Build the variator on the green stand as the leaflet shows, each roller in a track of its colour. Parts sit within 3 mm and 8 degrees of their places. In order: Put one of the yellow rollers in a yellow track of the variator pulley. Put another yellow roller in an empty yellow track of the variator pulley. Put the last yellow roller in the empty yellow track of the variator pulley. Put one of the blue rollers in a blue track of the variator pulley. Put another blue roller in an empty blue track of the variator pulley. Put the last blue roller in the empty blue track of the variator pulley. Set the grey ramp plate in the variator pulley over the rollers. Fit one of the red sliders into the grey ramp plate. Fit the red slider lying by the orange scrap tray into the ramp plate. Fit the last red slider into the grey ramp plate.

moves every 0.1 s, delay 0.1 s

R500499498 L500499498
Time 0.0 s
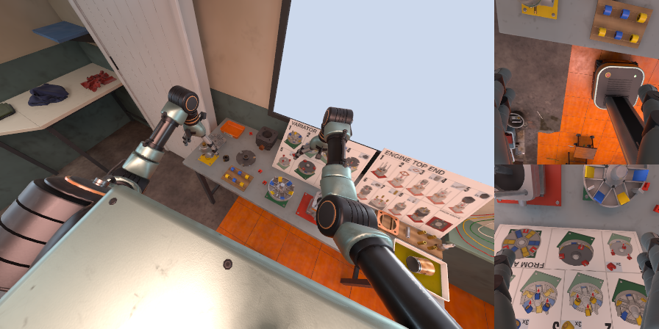C557 R575649353500600500409500542126t500425646i512574647m488574647e559598274 L453639365500600500591500458126t500575645i512426647m488426647e415609301

R504489503504501499500
R509475510509502499500
R508475510508502499500
R504487504504501499500
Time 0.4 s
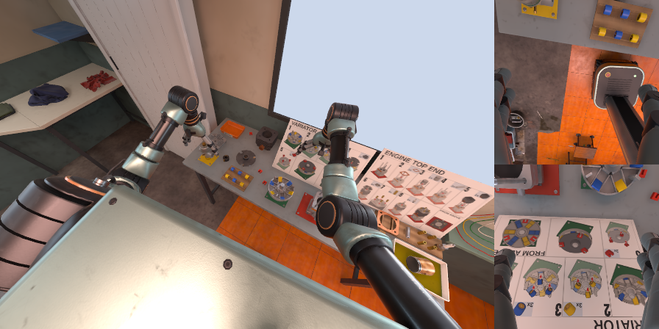C557 R577642356501600508410498544126t500425646i512574647m488574647e559598274 L453639365500600500591500458126t500575645i512426647m488426647e414609301

L501498499
R501499498
Lt500499500i500502500m500502500
Lt500500499i500506501m500506501
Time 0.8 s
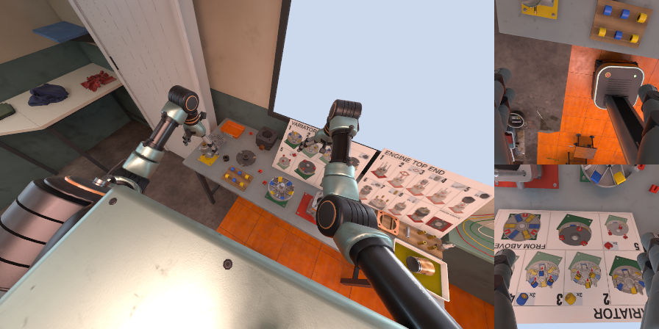C557 R578641357502600510410498544126t500425646i512574647m488574647e559598274 L453639365500600500591500458126t500575645i512426647m488426647e415609301

Lt500486504i500521505m500513503
Lt500468508i500526505m500514503
L500499498t500467507i500526504m500513502
Lt500473503i500523501m500510500
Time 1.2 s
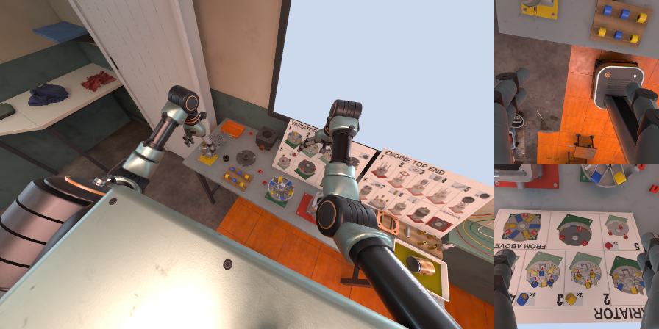C557 R578641357502600510410498544126t500425646i512574647m488574647e559598274 L453639365500600500591500458094t500555651i512448651m488439649e415609301

Lt500484500i500518499m500509499
Lt500488499i500513498m500508499
Lt500490497i500510497m500508498
Lt500489496i500508497m500508498
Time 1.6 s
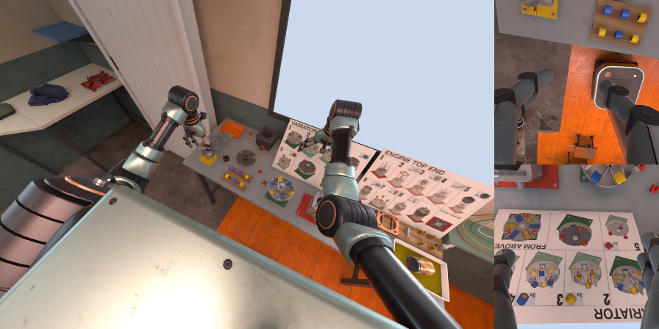C557 R578641357502600510410498544126t500425646i512574647m488574647e559598274 L453639365500600500591500458055t500532652i512469650m488451649e415609301

Lt500488495i500507497m500507499
Lt500490495m500504499
hold
hold
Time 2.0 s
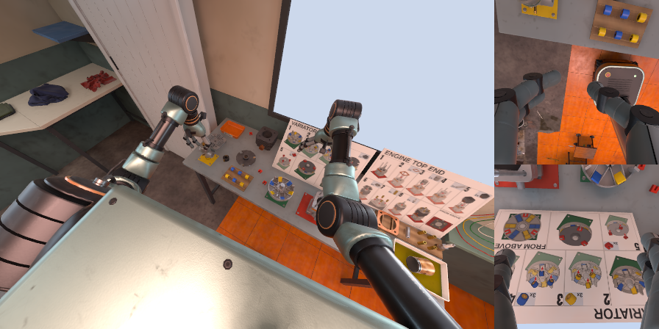C557 R578641357502600510410498544126t500425646i512574647m488574647e559598274 L453639365500600500591500458034t500519646i512477647m488458647e415609301

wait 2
L501498497
hold
L500498497
hold
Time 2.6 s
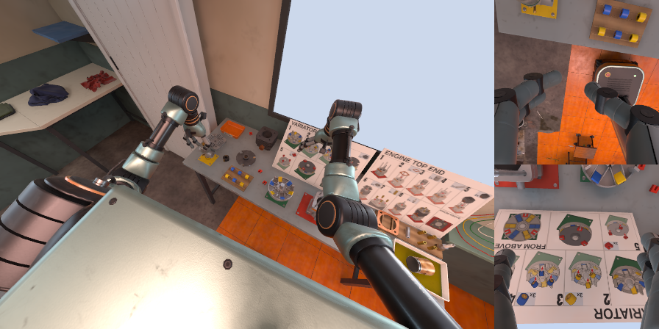C557 R578641357502600510410498544126t500425646i512574647m488574647e559598274 L453639365500600500591500458032t500517645i512477647m488459647e414609301

hold
hold
B499503496
B497508489
B496513481
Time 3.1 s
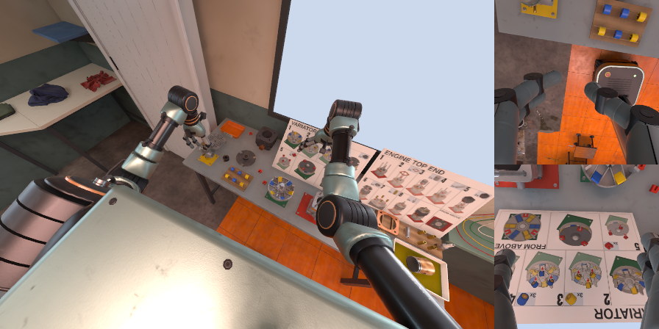C557 R578641357502600510410498544126t500425646i512574647m488574647e559598274 L453639365500600500591500458032t500517645i512477647m488459647e414609301

B494519474
B492525467
B491529460
B490534452
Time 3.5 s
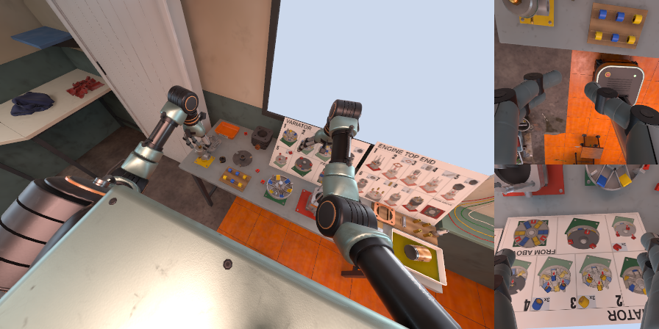C557 R578641357502600510410497544126t500425646i512574647m488574647e558598274 L452639365500600500591500458032t500517645i512477647m488459647e413609301

B489538447
B488543441
B487546436
B486549431
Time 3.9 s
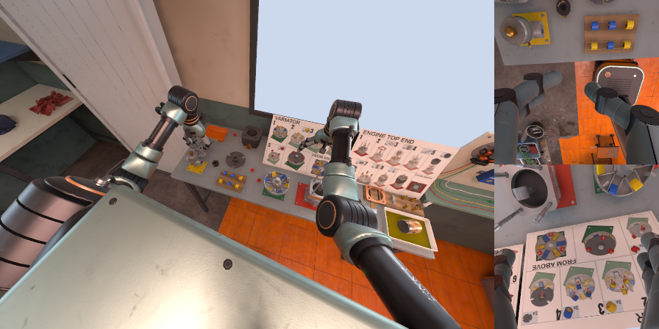C557 R578641357502600510410497544126t500425646i512574647m488574647e558598275 L452639365500600500591500458032t500517645i512477647m488459647e414609301

B485552428
B485556423
R500499499 B485559419
B485559418
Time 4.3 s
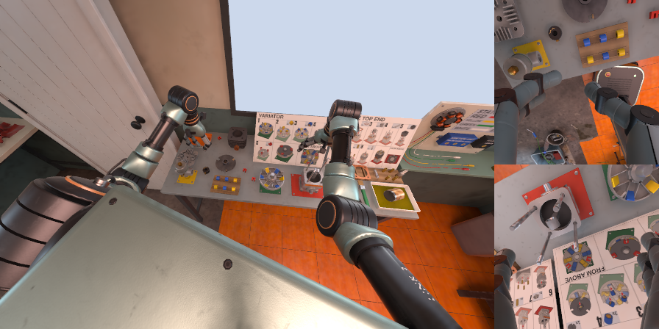C556 R578641357502600510410497544126t500425646i512574647m488574647e558598275 L452639365500600500591500458032t500517645i512477647m488459647e414609301

B484560417
B484559419
B484560417
B484560416
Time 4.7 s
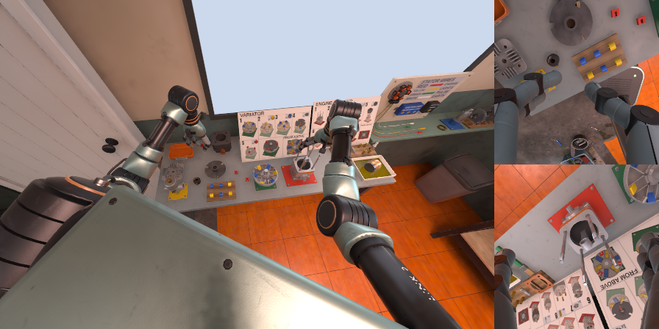C557 R578641357502600510410498544126t500425646i512574647m488574647e559598275 L453639365500600500591500458032t500517645i512477647m488459647e415609301

B485558419
B485557422
B485554425
B486550430
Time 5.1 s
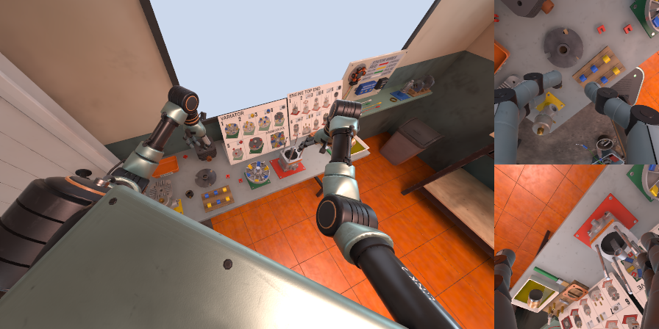C556 R578641357502600510410497544126t500425646i512574647m488574647e559598275 L453639365500600500591500458032t500517645i512477647m488459647e414609301

B487548433
B487545438
B488541443
B489537449
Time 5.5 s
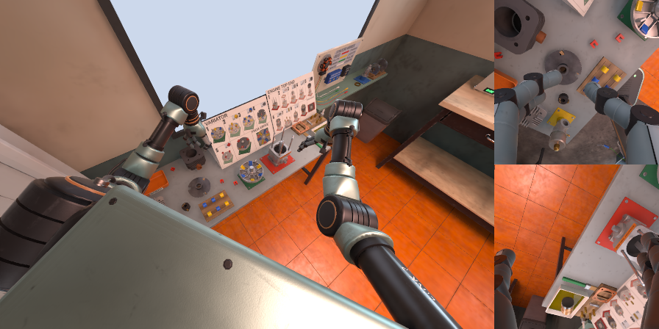C557 R578641357502600510410498544126t500425646i512574647m488574647e559598275 L453639365500600500591500458032t500517645i512477647m488459647e415609301

B490532456
B491527462
B493521469
B495515478
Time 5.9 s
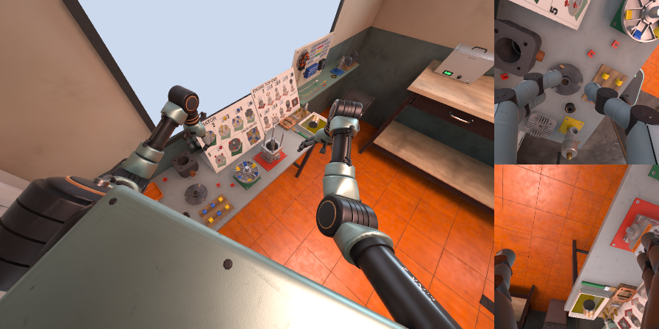C557 R578641357502600510410498544126t500425646i512574647m488574647e560598274 L453639365500600500591500458032t500517645i512477647m488459647e415609301

B497510485
B499505493
hold
hold
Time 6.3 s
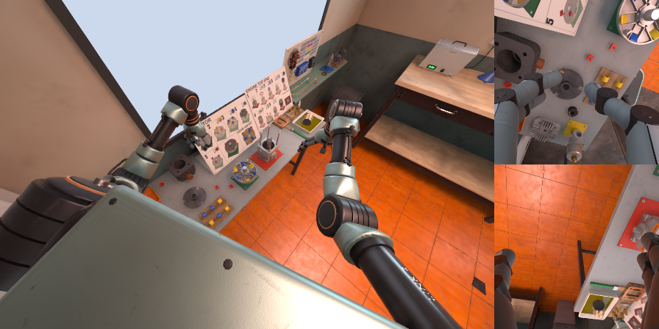C557 R578641357502600510410498544126t500425646i512574647m488574647e560598274 L453639365500600500591500458032t500517645i512477647m488459647e415609301

hold
hold
hold
hold
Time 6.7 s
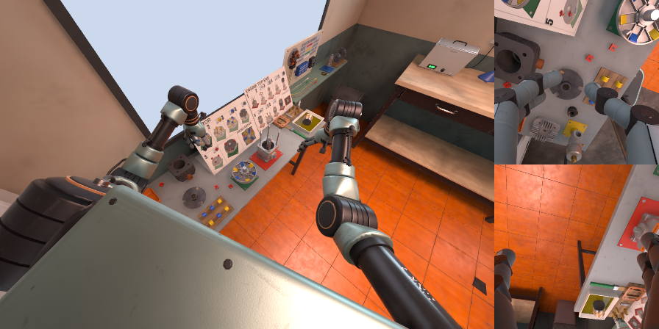C557 R578641357502600510410498544126t500425646i512574647m488574647e559598274 L453639365500600500591500458032t500517645i512477647m488459647e414609301

hold
hold
L501503493500503500500
L501509485500506500500
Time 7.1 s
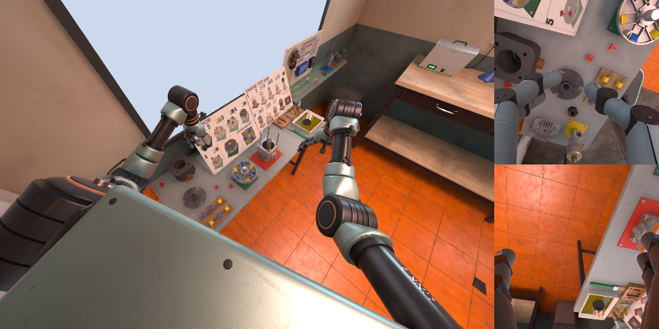C557 R578641357502600510410498544126t500425646i512574647m488574647e559598274 L453639364500600500591500458032t500517645i512477647m488459647e414609300

L501517475500511500500
L502524466500517500500
L504531458500524500500
L505536451500531500500
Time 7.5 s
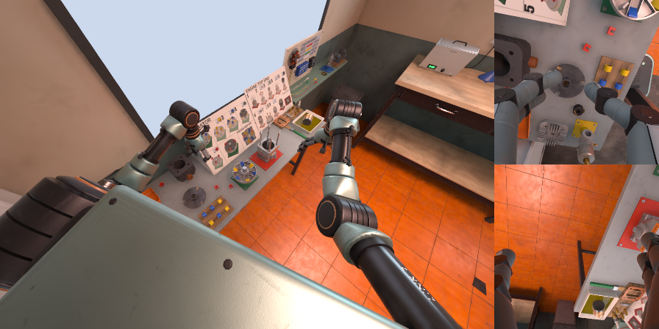C557 R578641357502600509410498544126t500425646i512574647m488574647e559598274 L453648353500600500580500440032t500517645i512477647m488459647e409611292

L504538449500534500500
L504539449500536500500
L504539450500537500500
L504539451500537500500
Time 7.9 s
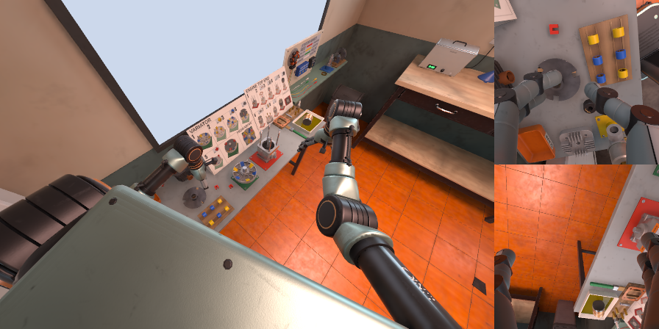C557 R578641357502600510410498544126t500425646i512574647m488574647e559598275 L455666332500600500539500408032t500517645i512477647m488459647e405616272

L504541451500537500500
L504542451500535500500
L504542456500531500500
L503540462500526500500
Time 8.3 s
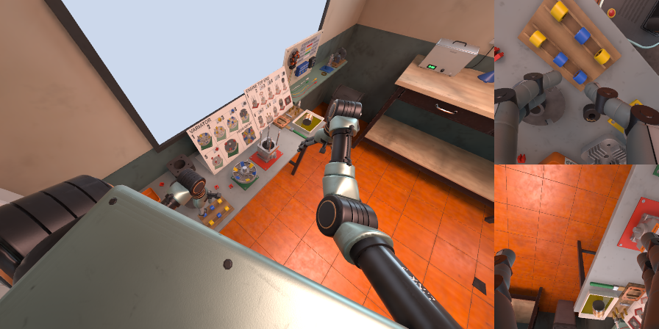C557 R578641357502600510410498544126t500425646i512574647m488574647e559598275 L456684311500600500488500401032t500517645i512477647m488459647e411620248

L502533474500519500500
L501524486500511500500
L501514494500505500500
hold
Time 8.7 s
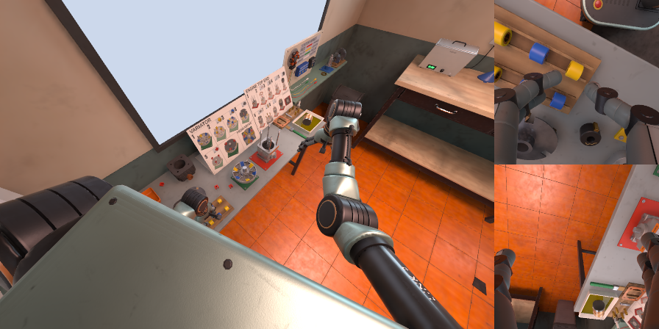C556 R578641357502600510410498544126t500425646i512574647m488574647e559598275 L457697302500600500464500407032t500517645i512477647m488459647e419620235

hold
hold
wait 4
L500500500
hold
